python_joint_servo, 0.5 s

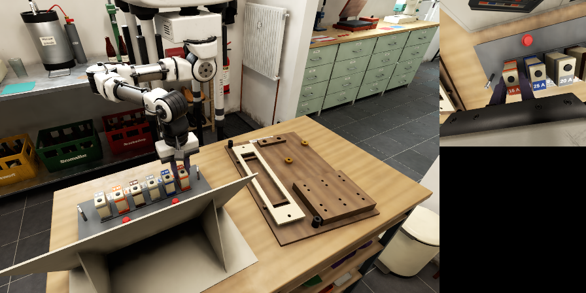R joints 96 92 -86 119 94 -92 27, 580 -253 88, 0 0 -100, -6 -100 0, 25. Torso joints 656. Base. Camera 1094 -418 579, -69 41 -60, 51 86 -1
arm.servo_j([1.683, 1.612, -1.497, 2.080, 1.644, -1.614, 0.463])
arm.gripper.move(0.025)
torso.move(0.656)
base.move(0.000, 0.000, 0.000)

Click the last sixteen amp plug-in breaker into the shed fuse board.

arm.servo_j([1.682, 1.608, -1.497, 2.074, 1.647, -1.617, 0.453])
arm.gripper.move(0.036)
torso.move(0.657)
